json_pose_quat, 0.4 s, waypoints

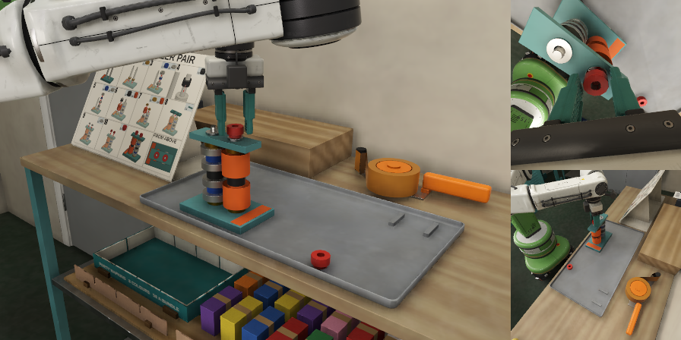R 761 81 184, 0 0 -100, 86 -51 0, 38. Camera 248 -585 432, 60 71 -37, 76 -64 0
{"arm": {"position": [0.761, 0.081, 0.184], "rotation": [0.000, 0.868, 0.496, -0.001], "gripper": 0.038}}

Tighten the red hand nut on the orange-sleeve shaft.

{"arm": {"position": [0.760, 0.081, 0.184], "rotation": [0.001, 0.531, 0.848, -0.001]}}
